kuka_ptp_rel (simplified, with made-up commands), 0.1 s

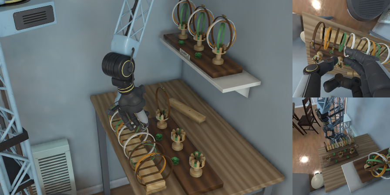R joints 34 72 -31 128 -54 -50 -75, 304 -392 241, 28 -4 -96, 14 99 0, 16, tips 0 -21 176, 30 18 178, 0 18 178, -30 -25 119. Torso joints 945. Base. Camera -366 -1114 949, 60 61 -51, 71 -70 0

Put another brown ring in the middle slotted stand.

PTP_REL {A1 0.86, A2 0.79, A3 0.45, A4 -0.44, A5 1.55, A6 0.39, A7 1.58}
GRIP(16.7)
